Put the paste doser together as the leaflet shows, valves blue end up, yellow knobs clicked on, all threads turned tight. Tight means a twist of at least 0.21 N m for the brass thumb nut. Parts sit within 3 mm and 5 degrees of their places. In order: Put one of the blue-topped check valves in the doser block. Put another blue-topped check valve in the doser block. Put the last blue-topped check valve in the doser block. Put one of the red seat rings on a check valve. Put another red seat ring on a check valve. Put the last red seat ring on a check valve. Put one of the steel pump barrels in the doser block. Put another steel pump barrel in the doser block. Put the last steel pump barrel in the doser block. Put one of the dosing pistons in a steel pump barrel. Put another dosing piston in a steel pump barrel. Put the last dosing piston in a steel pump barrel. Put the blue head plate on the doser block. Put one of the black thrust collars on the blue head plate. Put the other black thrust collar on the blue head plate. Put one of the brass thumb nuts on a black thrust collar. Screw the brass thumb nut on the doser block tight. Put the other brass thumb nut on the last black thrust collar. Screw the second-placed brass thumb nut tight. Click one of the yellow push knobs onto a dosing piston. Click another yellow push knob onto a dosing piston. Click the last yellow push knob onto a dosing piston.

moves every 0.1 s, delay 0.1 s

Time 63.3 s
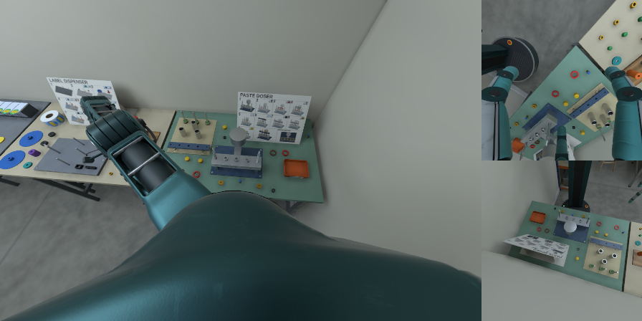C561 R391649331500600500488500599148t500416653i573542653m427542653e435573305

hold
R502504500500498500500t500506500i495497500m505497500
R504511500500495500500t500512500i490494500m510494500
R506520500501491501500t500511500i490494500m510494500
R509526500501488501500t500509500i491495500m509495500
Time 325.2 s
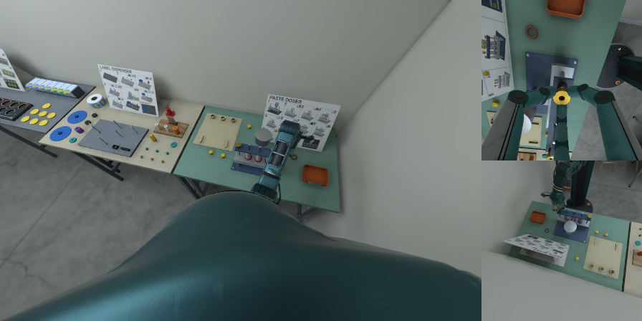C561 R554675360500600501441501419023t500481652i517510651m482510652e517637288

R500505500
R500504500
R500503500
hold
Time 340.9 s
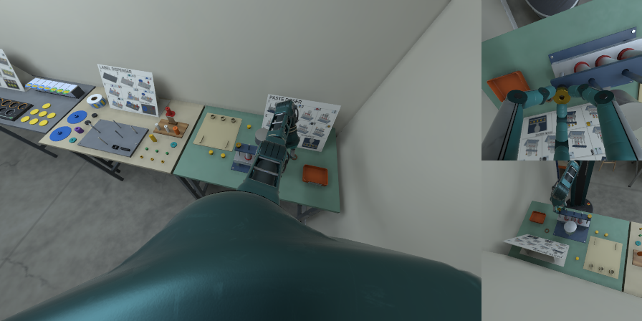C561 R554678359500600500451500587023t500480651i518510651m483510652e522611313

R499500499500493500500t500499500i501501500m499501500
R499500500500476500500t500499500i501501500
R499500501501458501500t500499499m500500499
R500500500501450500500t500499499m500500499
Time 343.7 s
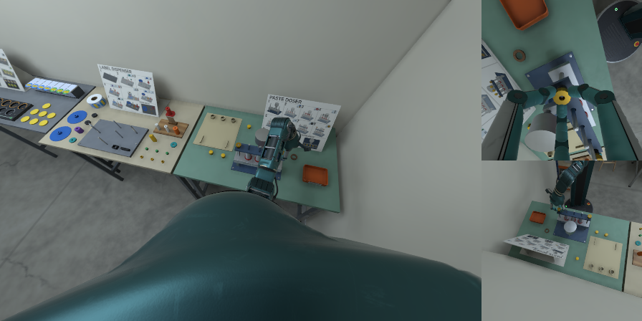C561 R554678359500600500404500474023t500481651i517510651m483510651e515634293

R499499500499551500500
R499499500499551500500
R499499500500551500500
R499499500500550500500
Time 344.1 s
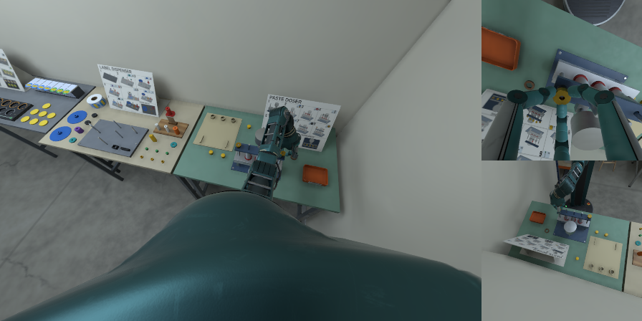C561 R554678359500600500413500549023t500481651i517510651m483510651e517625304

R499499500500547500500
R499498500499529500500
R499498500499510501500
hold
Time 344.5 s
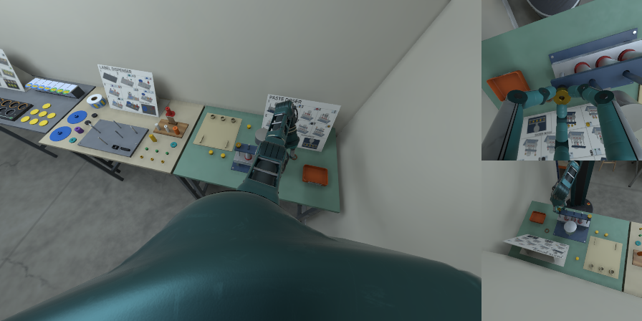C561 R554678359501600499451501587023t500481651i517510651m483510651e522611313

hold
R499499500501499500500t500518491i478487486m523487485
R499499500501497500500t500506497i492495496m508495496
R499499500500497500500t500499500i501500500m499500500
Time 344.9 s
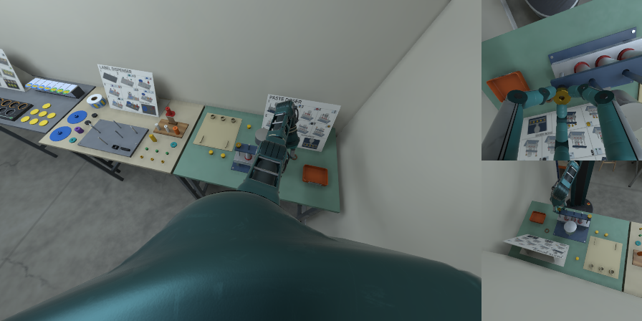C561 R554678359500600500451500587023t500481651i517510651m483510651e522611314

R499499500500494500500t500499500
R499499500500476500500t500499500i501501500m499501500
R499500500500458500500t500499500i501501500
R500500500500450500500
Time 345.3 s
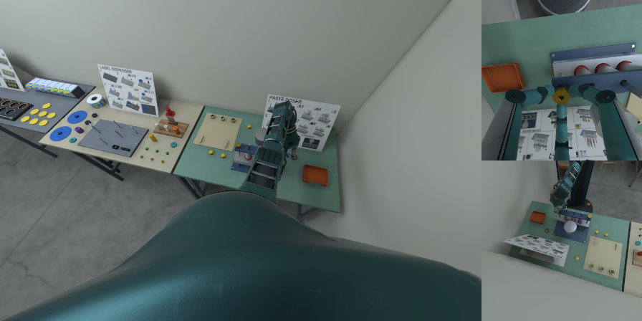C561 R554678360500600500430500571028t500477652i519511651m481511652e520615311

R500500499500449500500t500501499
R500500499500449500500t500501499
R500501500501449500500
R500501500501449500500
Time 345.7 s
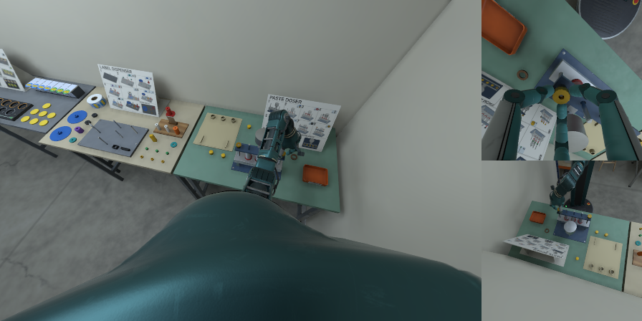C561 R554678360499600500400499501029t500477651i520512652m481511652e516629300

R500500499500449500500
R500500499500449500500
R500500499501452500500
R501500500501470499500
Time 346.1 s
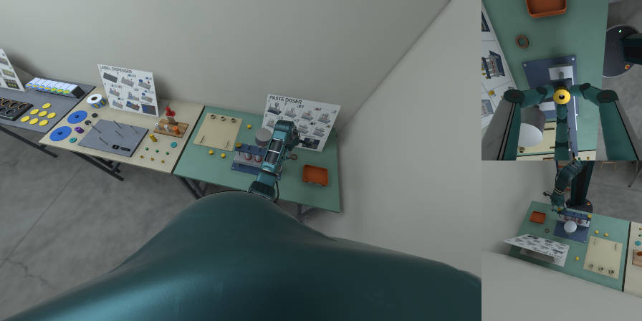C561 R554678360500600499422499438029t500477651i520512652m481511652e516636290

R501500500501490500500
hold
hold
R500500500500502500500t500499502i499500501m501499501
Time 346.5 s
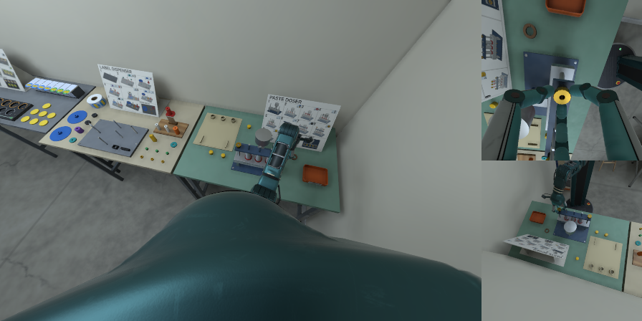C561 R554678360500600500441500419029t500477651i520512652m481511652e517637287

R500500499t500502502i501501501m503498501
R499501499500502500500t500503501m504498500
R500501500500503500500t500505500m501500500
R500501500499503500500t500506497i493496497m507496496
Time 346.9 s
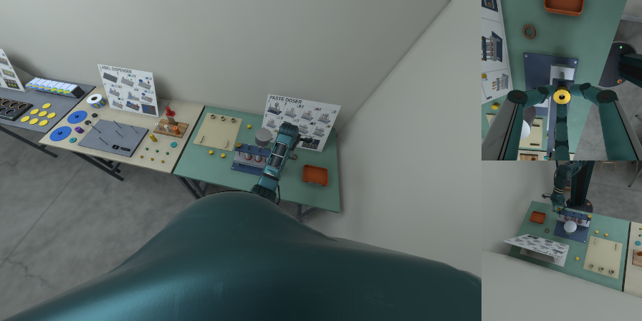C561 R554678360500600501439501421028t500478653i521512652m482511653e516637287

R500500499499506500500t500515492i480489490m520489488
R500500499500523500500t500523487i472484482m529483480
R500500499500542500500t500520490i477487487m525486485
R500500499500550500500t500522488i475485484m527484482
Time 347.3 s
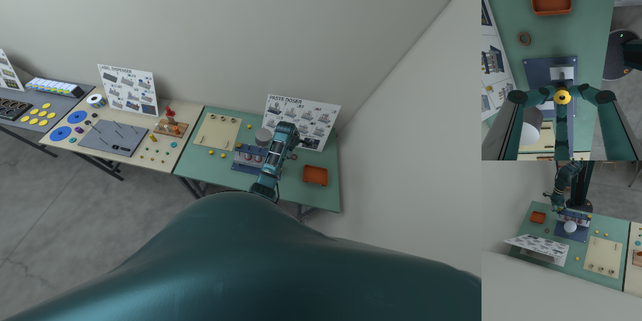C561 R554678359500600500421500439023t500480652i518511651m484509652e516637288

R500500499499551500500t500524487i472484482m529483480
R499499499499551500500t500525486i471483480m530482478
R499499499499550500500
R499499499499550500500
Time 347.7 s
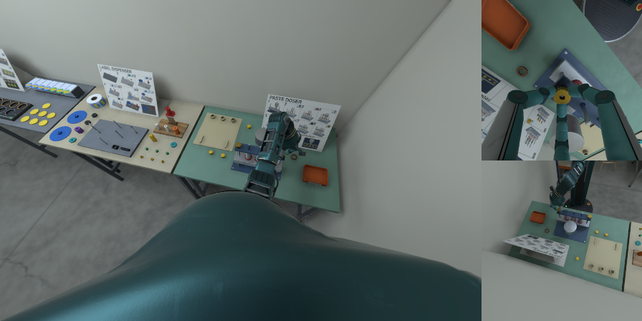C561 R554678360500600501400500503023t500480652i518510651m484509651e515630298

R499499499499551500500m530482478
R499499499499551500500
R499499499500547500500
R499499499500529500500
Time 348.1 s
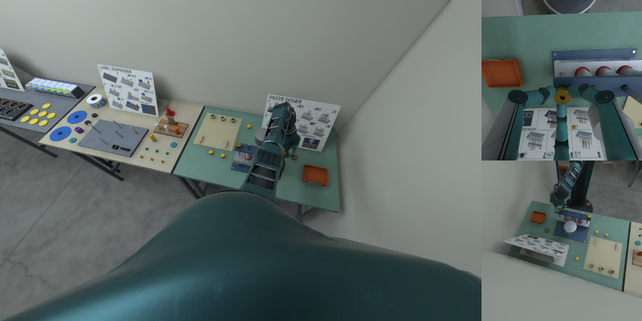C561 R554678360500600500437500578023t500480652i518510651m484509651e520617310

R499499499499510500500
hold
hold
R498499499501498501500t500519490i477487486m524486485
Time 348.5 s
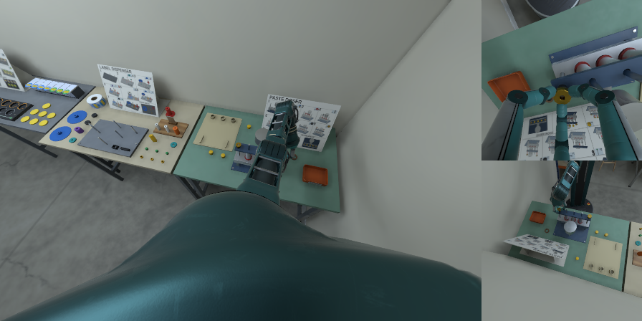C561 R554678359501600499452501588023t500480652i518510651m484509651e522611314

R498499499501497501500t500507497i492495496m509495496
R498499500500497500500t500499500i501500500m499500500
R498499500500493500500t500499500
R499500500500476500500t500499500i501501500m499500500
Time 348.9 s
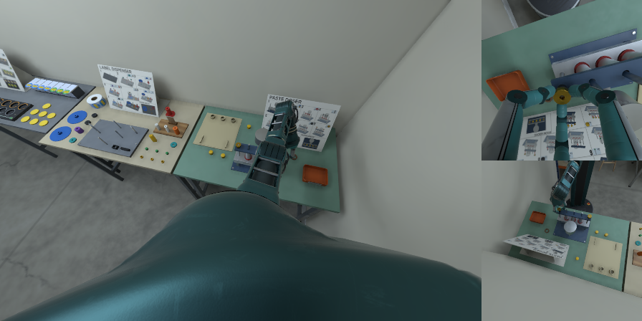C561 R554678359500600500449501586027t500478652i519511652m482511652e522611314

R499500500501457500500t500498499i502501499m499500499
R499500500501449500500i502501500
R500500500500448500500i501500500
R500500500500448499500i499499500
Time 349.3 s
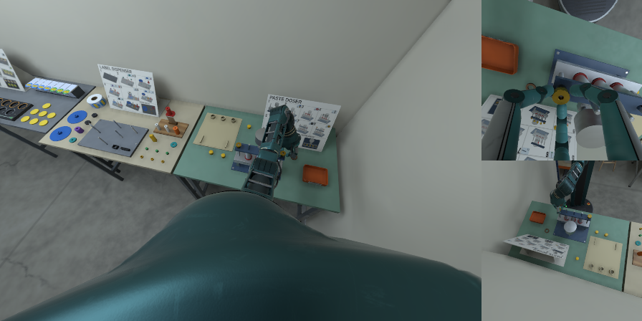C561 R554678360499600500408499539031t500476651i521512651m481511652e518623306

R500500500501449499500
R500500499501449500500i500500501m498501500
R500500499500449500500t500500501
R501500499500449500500
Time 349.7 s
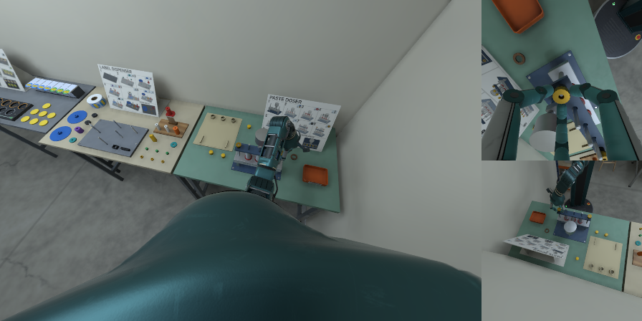C561 R554678360500600500407500463031t500476651i521512652m480512652e515634294

R501500499501452500500
R501500500501471500500m499500501
R501500500501490500500t500499500i501500500
hold
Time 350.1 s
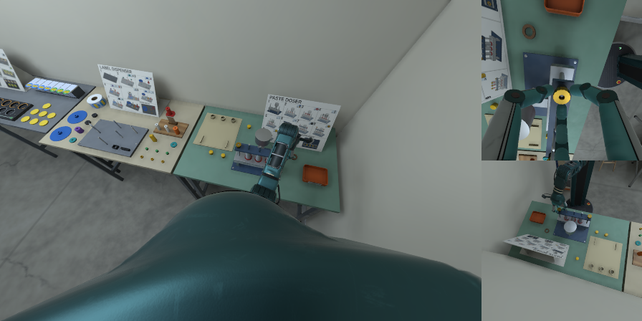C561 R554678360500600500441500419032t500476652i521512652m478512652e516637288

hold
R499500500499502500500t500502500i498499500m502499500
Rt500504500i496498500m504497500
R500500500500502500500t500504500
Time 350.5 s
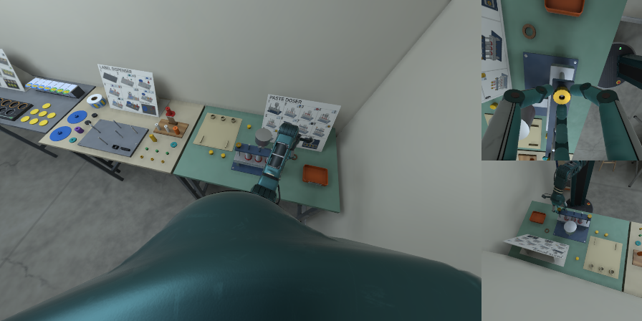C561 R554678360500600500440500420031t500476652i521512652m479512653e516637287

R501501500500503500500t500504500i496498500m505497500
R500501500500503500500t500499500i501500500m505497500
R500500500500506500500t500505498i493496497m507496497
R500501499500523500500t500515493i480489489m519489489
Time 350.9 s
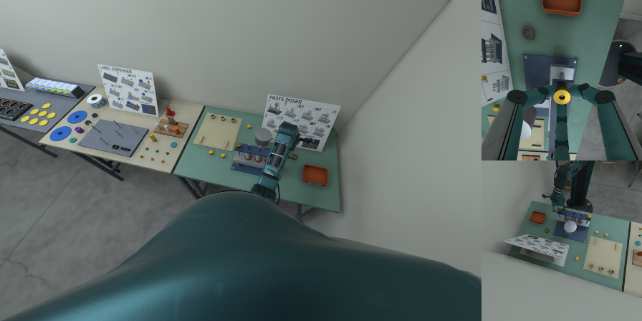C561 R554678360500600500437500423027t500478653i520511653m483510653e516637288

R500501500500542500500t500520490i476486485m523487484
R500500500499549500500t500520490i476486485m524486484
R500500500499551500500t500522489i474485483m526485482
R500500500500551500500t500524487i471483480m529483479
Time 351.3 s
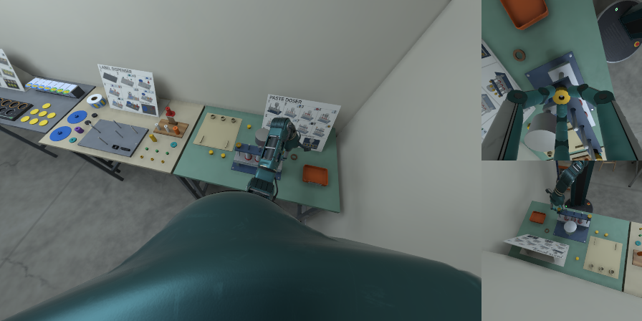C561 R554678359499600500404500473023t500480652i517510652m484509652e515634293

R500499500500551499500t500525486i470482479m530483478
R500499500499551500500
R500499500499551500500
R500499500500550500500
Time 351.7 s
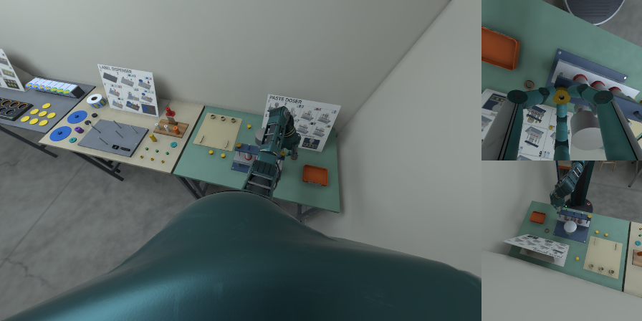C561 R554678360500600500413500549022t500480652i517510651m484509652e517625304

R500499499500547500500
R500499499500529500500
R499499499499510500500
hold
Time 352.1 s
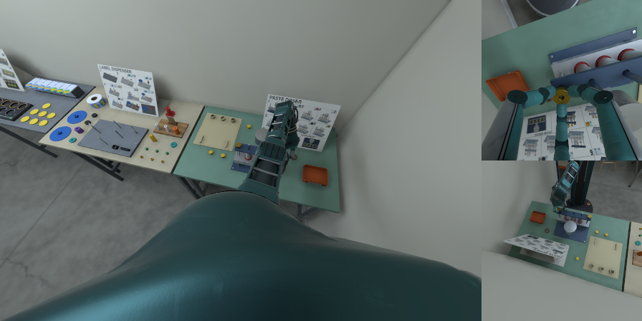C561 R554679359500600500450500587022t500480651i517510651m484509652e522612313

hold
R499499499500498500500t500519490i477486485m524486484
R499499499501497500500t500507497i492495496m509495496
R499499499501497501500t500499500i501500500m499500500
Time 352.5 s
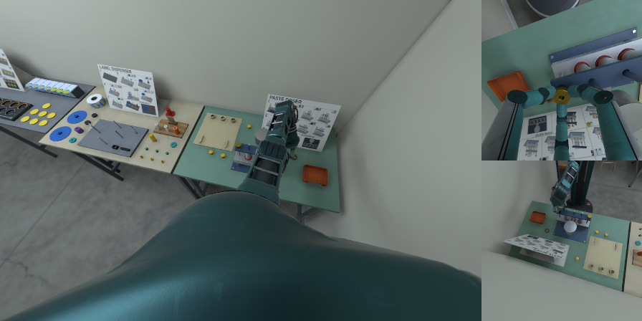C561 R554678359501600499451501587022t500480651i517510652m484509652e522611314

R499499499500493501500t500499500
R499500500500476500500t500498500i501501500m499500500
R499500501500458500500t500498500i501501500m499500500
R499500500500450500500t500498499i502501499m499501499
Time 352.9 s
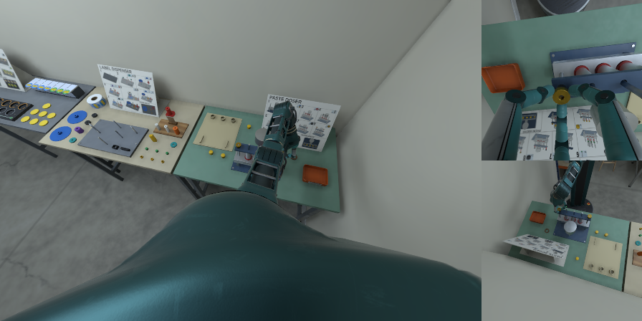C561 R554678360499600500430500571028t500477652i519511652m481511653e520615311

R500500499501448499500
R500501499501448499500i501501500
R500500499500449500500
R501500499500449500500t500500501m498501501
